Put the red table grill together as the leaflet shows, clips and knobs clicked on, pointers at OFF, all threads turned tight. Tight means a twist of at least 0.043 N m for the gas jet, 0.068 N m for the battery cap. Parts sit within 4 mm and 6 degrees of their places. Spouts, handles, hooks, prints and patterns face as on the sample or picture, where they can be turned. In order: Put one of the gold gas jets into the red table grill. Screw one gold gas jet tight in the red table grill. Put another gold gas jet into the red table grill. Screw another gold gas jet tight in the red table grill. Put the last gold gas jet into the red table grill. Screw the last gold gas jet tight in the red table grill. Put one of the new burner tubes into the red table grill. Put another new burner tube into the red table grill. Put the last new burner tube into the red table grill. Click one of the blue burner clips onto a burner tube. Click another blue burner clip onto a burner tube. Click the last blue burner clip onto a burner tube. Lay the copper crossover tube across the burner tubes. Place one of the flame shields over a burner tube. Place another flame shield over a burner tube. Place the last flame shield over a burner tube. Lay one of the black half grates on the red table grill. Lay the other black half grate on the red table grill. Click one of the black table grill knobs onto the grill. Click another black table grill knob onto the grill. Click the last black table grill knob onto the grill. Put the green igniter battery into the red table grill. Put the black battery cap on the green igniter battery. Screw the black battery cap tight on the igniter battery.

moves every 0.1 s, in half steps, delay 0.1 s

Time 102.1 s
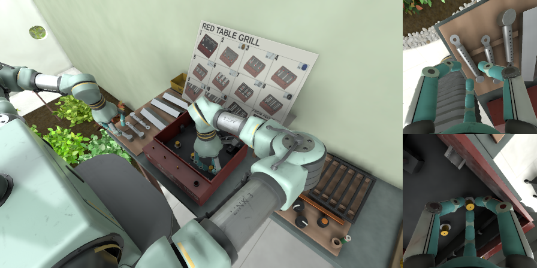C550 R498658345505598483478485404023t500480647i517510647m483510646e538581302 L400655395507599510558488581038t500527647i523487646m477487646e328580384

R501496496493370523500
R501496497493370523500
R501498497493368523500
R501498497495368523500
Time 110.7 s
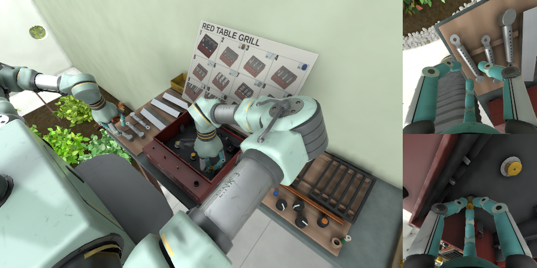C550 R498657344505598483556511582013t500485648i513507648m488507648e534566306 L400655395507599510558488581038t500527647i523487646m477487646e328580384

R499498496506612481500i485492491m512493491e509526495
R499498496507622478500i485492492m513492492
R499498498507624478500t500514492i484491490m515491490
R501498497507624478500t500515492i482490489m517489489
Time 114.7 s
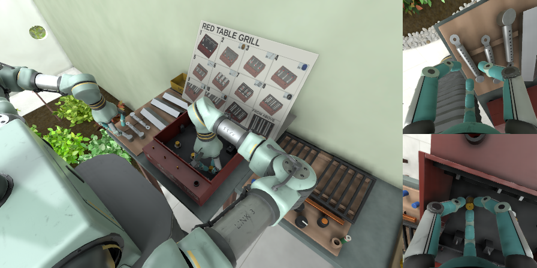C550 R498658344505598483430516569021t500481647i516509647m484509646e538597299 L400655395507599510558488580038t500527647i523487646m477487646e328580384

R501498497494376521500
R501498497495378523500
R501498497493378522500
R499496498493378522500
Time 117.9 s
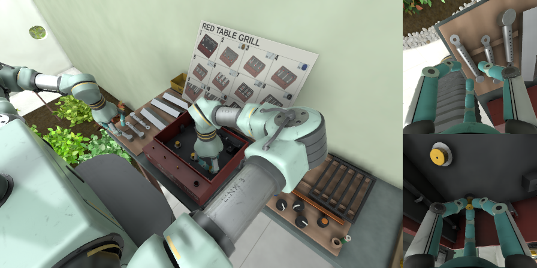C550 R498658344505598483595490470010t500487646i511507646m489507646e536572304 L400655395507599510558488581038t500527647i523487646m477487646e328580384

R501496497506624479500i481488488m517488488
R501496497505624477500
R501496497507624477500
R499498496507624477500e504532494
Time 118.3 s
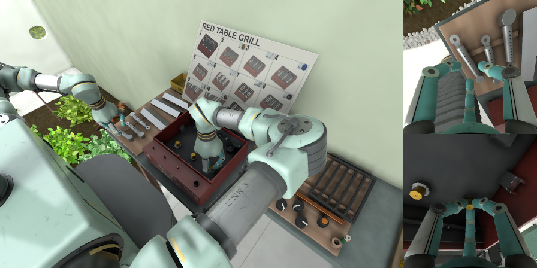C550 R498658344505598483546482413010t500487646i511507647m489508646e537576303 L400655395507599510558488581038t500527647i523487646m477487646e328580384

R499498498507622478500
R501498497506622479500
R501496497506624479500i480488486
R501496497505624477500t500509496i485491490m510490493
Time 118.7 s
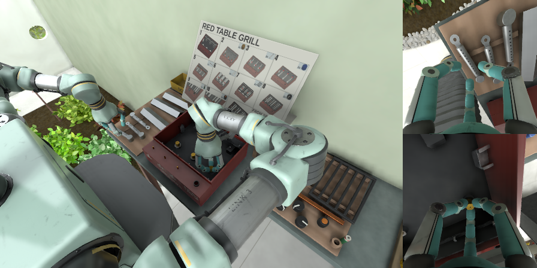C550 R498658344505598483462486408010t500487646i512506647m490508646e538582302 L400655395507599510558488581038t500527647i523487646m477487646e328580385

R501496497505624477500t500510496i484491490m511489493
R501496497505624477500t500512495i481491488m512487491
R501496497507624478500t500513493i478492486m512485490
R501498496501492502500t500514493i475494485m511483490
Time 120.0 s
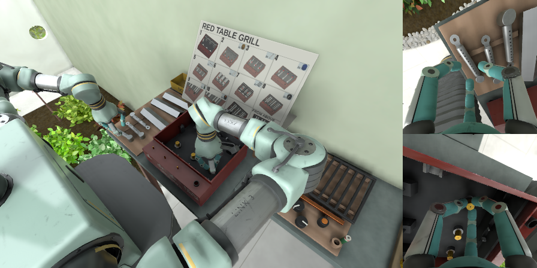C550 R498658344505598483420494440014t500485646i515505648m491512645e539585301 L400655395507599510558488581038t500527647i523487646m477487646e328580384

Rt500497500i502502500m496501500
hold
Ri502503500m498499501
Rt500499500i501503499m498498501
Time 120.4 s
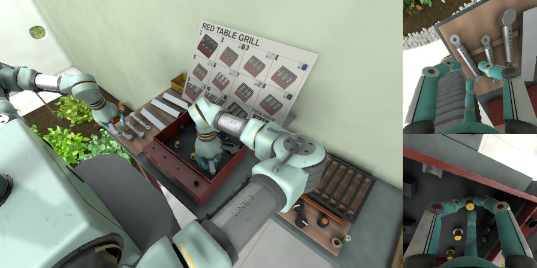C550 R498658344505598483420494440019t500483646i517507648m487512646e539585301 L400655395507599510558488581038t500527647i523487646m477487646e328580384

Rt500499500m497498501
Rt500499500i500501499
Rm498499500
Ri499501500
hold
R499496498
R499484498 L501502496
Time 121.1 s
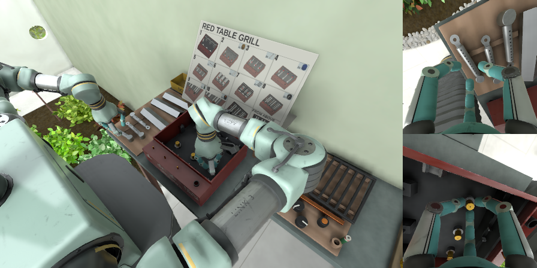C550 R498658344505598483420494440021t500482646i516510646m484509646e539585301 L400655395507599510558488581038t500527647i523487646m477487646e328580384

R499468498 L501506496
R501448497 L501510496
R501434496t500499500i501500500m499500500 L501512496
R505426496500502500500 L501514496
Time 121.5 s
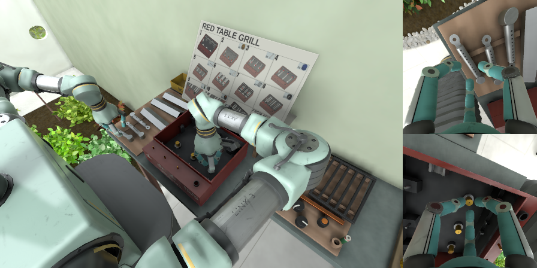C550 R498651345505598483420494440022t500481646i516510647m484509646e539580301 L400657395507599510558488581038t500527647i523487646m477487646e328580385

R510426492502506499500t500499500 L501518496
R530434488504518499500 L501522496
R552446478508534497500 L501526496
R581464470511550496500 L501522497
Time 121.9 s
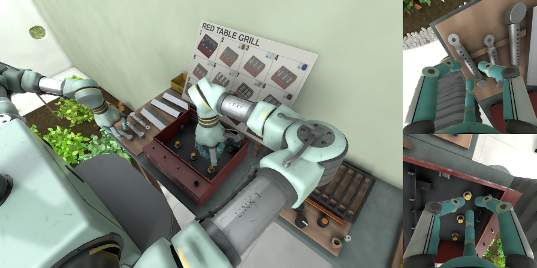C550 R502639343504599485414496448023t500480646i517510647m483509646e543572296 L400661395507599510558488580038t500527647i523487646m477487646e329581386

R603480463515564495500 L499518498
R615496459516574497500 L501510497
R618508456516576499500 L501506497
R605518462515568499500
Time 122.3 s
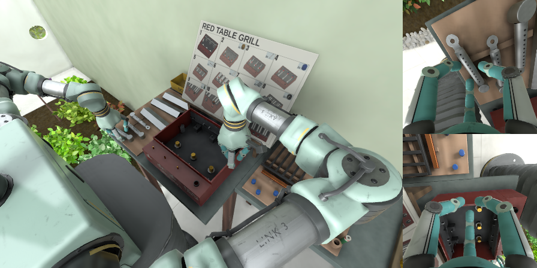C550 R524638336501600495400500494023t500480646i517510647m483509646e553574278 L400664395507599510558488581038t500527647i524487646m477487646e330582386

R590528467513558500500 L499504498t500497500i499500501m501501501
R562534479508540499500 Lt500489500i491505501m509505500
R537540485506524500500 Lm510506500
R516542492502512499500 Lt500494500i491505501m505503500
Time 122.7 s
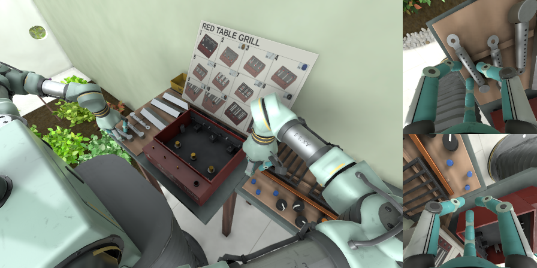C550 R534643333500600499401500516023t500480646i517510647m483509646e557580267 L400663395506599510558488581027t500519647i522488647m482489647e330582386

R506542498 Lt500502499i494503499m500500499
R502540499 Li493503499
R500536500 Lt500494498i494502498m505503498
R499530498 Lt500490498i492504497m509506497
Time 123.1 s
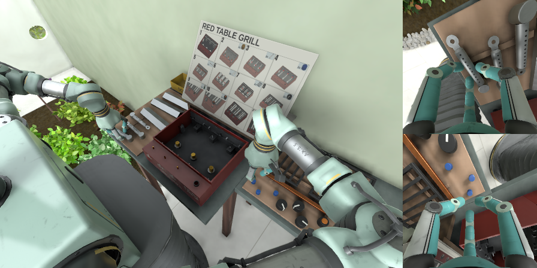C550 R535652333500600499402500519023t500480646i517510647m483509646e556585266 L400664395506599510558488581023t500519647i517490646m484490646e330582386

R499524498 Lt500488496i490506495m512507495
R499514498 Lt500490496i491506496
Li493506497
Lm507508496
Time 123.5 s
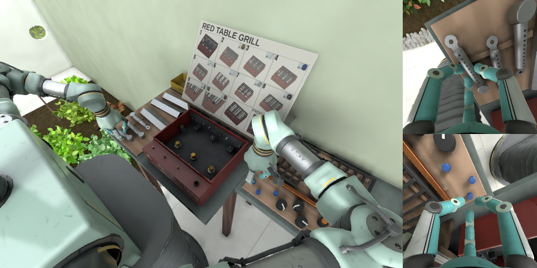C550 R535654333500600499402500519023t500480646i517510647m483509646e556587266 L400664395507599510558488581019t500518647i514490645m487490646e330582386

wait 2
L501498496
L501494496
L501488496
L501480496
L499468496
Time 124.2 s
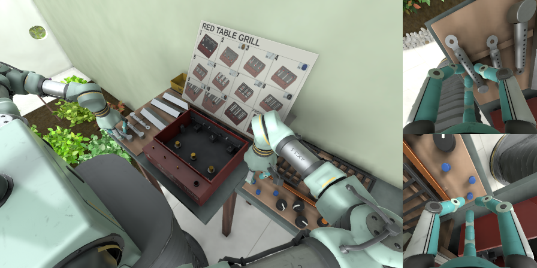C550 R535654333500600499402500519023t500480646i517510647m483509646e556587266 L400663395507599510558488581019t500518647i514490645m487490646e329582386

L501454496
L507440496500502500500
L516430492500506500500
L540424482501518502500
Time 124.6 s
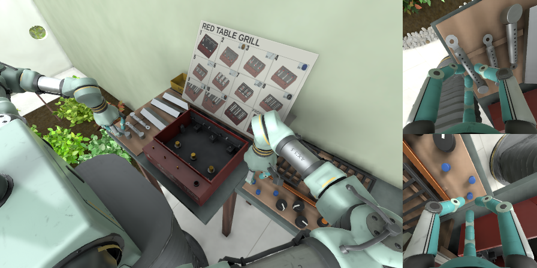C550 R535654333500600499402500519023t500480646i517510647m483509646e556587266 L401655395507599510559488580018t500518647i514490645m487490646e328580385

L566420471499530503500
L598422460499546503500
L621426452499556503500e633492581
L634436446499562503500e659484581
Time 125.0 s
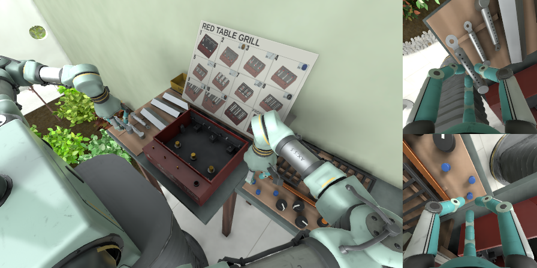C550 R535654333500600499402500519023t500480646i517510647m483509646e556587266 L417640389508599507577489563018t500518647i514490645m487490646e343580395

L637444445499564503500
L639458442499564503500
L639466442498564501500
L639478442498564501500
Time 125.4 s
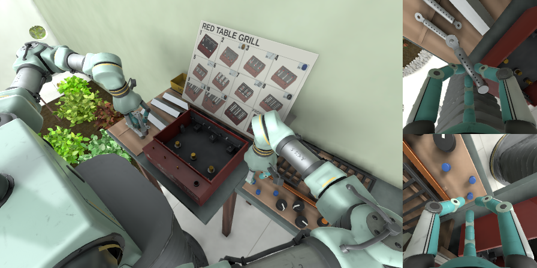C550 R535654333500600499402500519023t500480646i517510647m483509646e556587266 L438633380508600504594491533018t500518647i514490645m487490646e373576406

L639484442499564498500
L639494442499566498500
L639498442499566496500
L639506444499564496500
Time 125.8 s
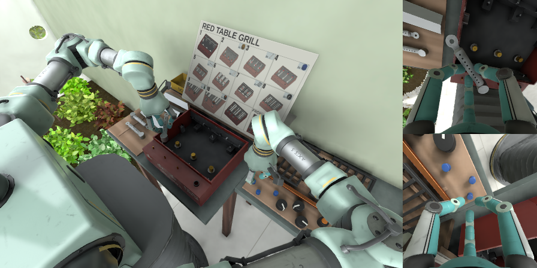C550 R535654333500600499402500519023t500480646i517510647m483509646e556587266 L464631371508600500599492493018t500518647i514490645m487490646e402574407

L637510445499564496500
L636516445501564496500
L632520447500562494500
L615526452500554494500
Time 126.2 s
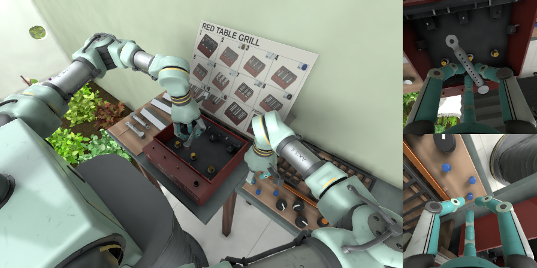C550 R536654333500600499402500519023t500480646i517510647m483509646e556587266 L489633361509600495589490455018t500518647i514490645m487490646e426574399

L594528459500544494500
L561532475501530496500
L535536486501518496500
L513542494
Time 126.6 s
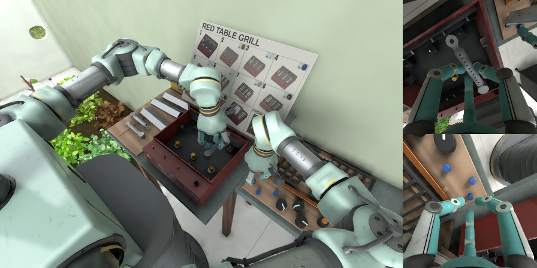C550 R536654332500600499402500519023t500480646i517510647m483509646e556587266 L506640354510599493574488433018t500518647i514490645m487490646e438577393

L501544497499504498500
L496544501
L496540501
L497534499
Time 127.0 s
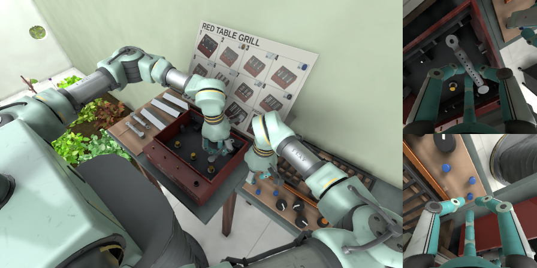C550 R536654333500600499402500519023t500480646i517510647m483509646e556587266 L506647354510599492572487432018t500518647i514490645m487490646e439582392

L497526499
L496516499
hold
hold
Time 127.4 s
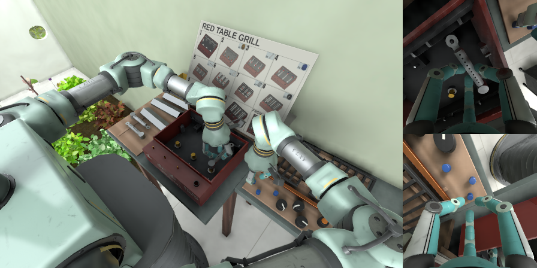C550 R536654332500600499402500519023t500480646i517510647m483509646e556587266 L506652354510599492572487432018t500518647i514490645m487490646e439585392

L497496499
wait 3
L496496501
L494496502
hold
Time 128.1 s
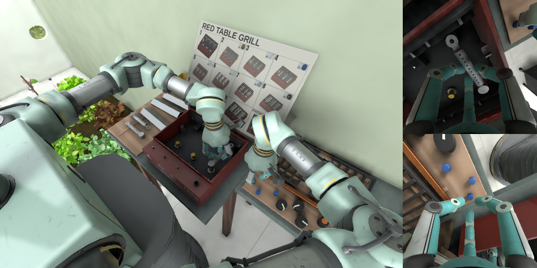C550 R536654332500600499402500519023t500480646i517510647m483509646e556587266 L506652354510599492572487432018t500518647i514490645m487490646e439585392

hold
hold
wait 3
L497500499502498499500
L496504499503498497500
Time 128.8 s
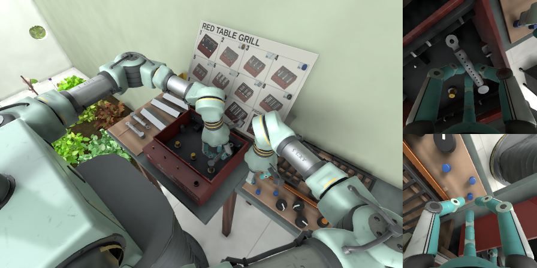C550 R536654332500600499402500519023t500480646i517510647m483509646e556587266 L506652354510599493573487432018t500518647i514490645m487490646e439585392

L495508498
L495510498
L496510499
L497510499
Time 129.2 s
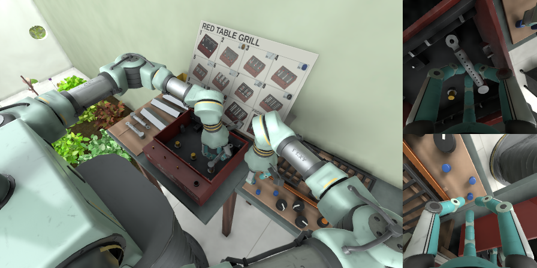C550 R536654332500600499402500519023t500480646i517510647m483509646e556587266 L506654354511599494573487433018t500518647i514490645m487490646e438586392

L497510499
L497510499
L497510499
L498510501
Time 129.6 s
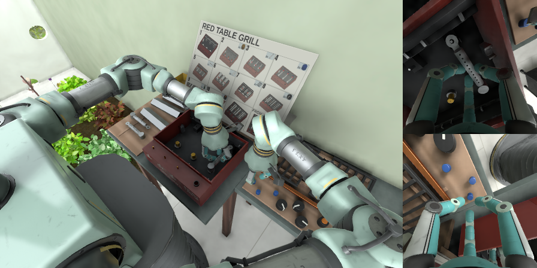C550 R536654332500600499402500519023t500480646i517510647m483509646e556587266 L506656354512599494573487433018t500518647i514490645m487490646e438587392

L497508499
L496506499
hold
hold
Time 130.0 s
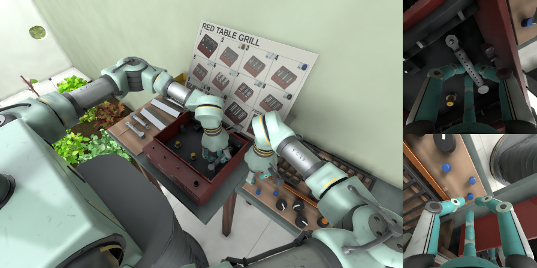C550 R536654332500600499402500519023t500480646i517510647m483509646e556587266 L506658354512599494573487433018t500518647i514490645m487490646e438589392

hold
L497498499m507507496
Lt500494497i497504498m504505497
Lt500501499i503501500m497501500
Lt500505500i506498501m493498501
Lt500505500i507498501m492498501
Lt500505500i507498502m492498501
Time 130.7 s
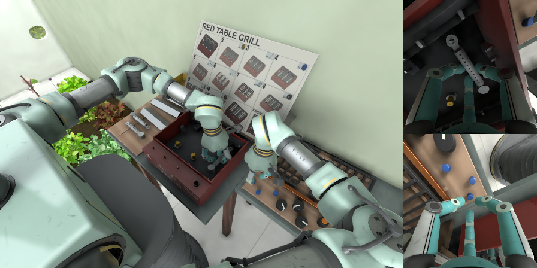C550 R536654332500600499402500519023t500480646i517510647m483509646e556587266 L506658354512599494573487433025t500522647i517489646m483489646e438589392

Lt500502500i503499501m497499500
hold
Li499500500
hold
Lt500501500
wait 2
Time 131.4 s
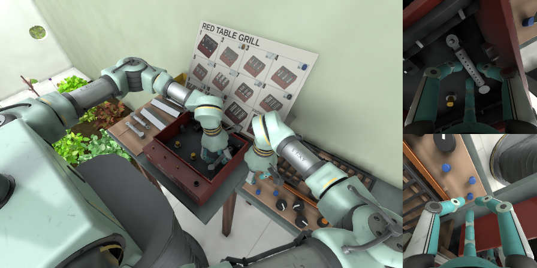C550 R536654333500600499402500519023t500480646i517510647m483509646e556587266 L505658354512599494573487433032t500524647i521488647m479488647e438589392

L499478498
L499460498
L499438498502500499500
L496430499t500503500i503499500m498499500
L491428503500496500500
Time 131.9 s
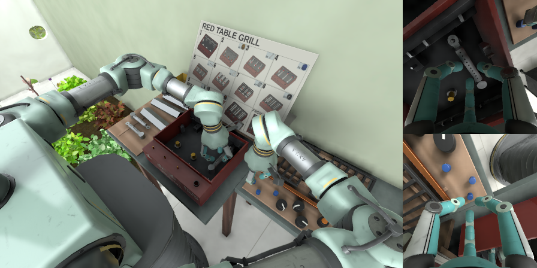C550 R536654332500600499402500519023t500480646i517510647m483509646e556587266 L506650354512599494573487432034t500525647i521488647m478488647e438583393

L482434508499492503500
L458444521499480503500
L433454533498468505500
L400462549498454505500e412494547
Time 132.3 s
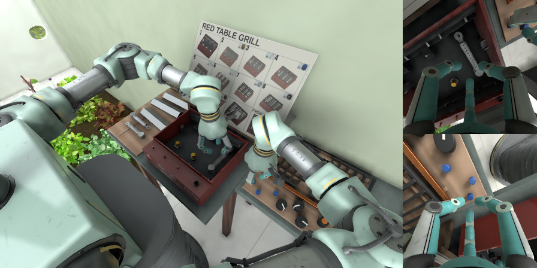C550 R536654332500600499402500519023t500480646i517510647m483509646e556587266 L502640356511599495578488438038t500527647i524487647m477487647e433576396

L378472558496444508500e388502551
L364480565496436508500e373504550
L360488567497434510500
L360494567497434510500
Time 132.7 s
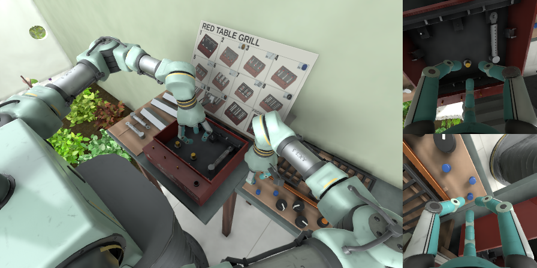C550 R536654333500600499402500519023t500480646i517510647m483509646e556587266 L477635368509600496596491474038t500527647i524487647m477487647e411576405

L360502567497434510500
L360508567499432509500
L363512568499432509500
L362520566500434506500
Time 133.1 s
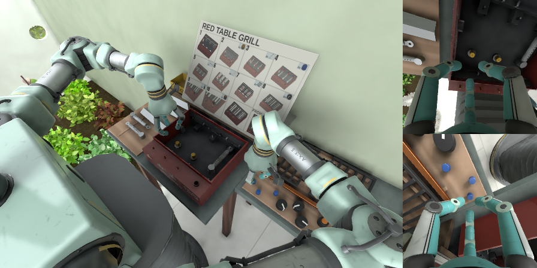C550 R535654333500600499402500519023t500480646i517510647m483509646e556587266 L455636379505600497599495510038t500527647i524487647m477487647e384578408

L362526566500434506500
L362534566500434506500
L368538564501436508500
L382542557502444506500
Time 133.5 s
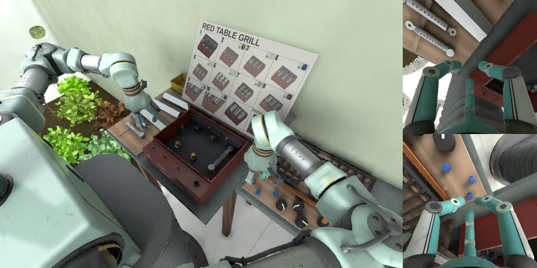C550 R535654333500600499402500519023t500480646i517510647m483509646e556587266 L428643393502600498584499554038t500527647i524487647m477487647e357580402

L404544546502454506500
L436542528501468504500
L463540515501480504500
L485532505
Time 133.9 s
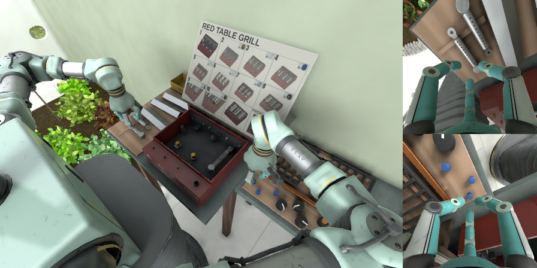C550 R535654333500600499402500519023t500480646i517510647m483509646e556587266 L414650399500600499571500571038t500527647i524487647m477487647e344582396

L494524500
L499514498
hold
hold
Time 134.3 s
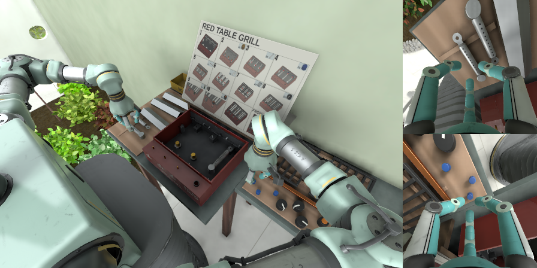C550 R535654333500600499402500519023t500480646i517510647m483509646e556587266 L413655400499600499569501573038t500527647i524487647m477487647e344583396

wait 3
L501496496
L502496495
hold
hold
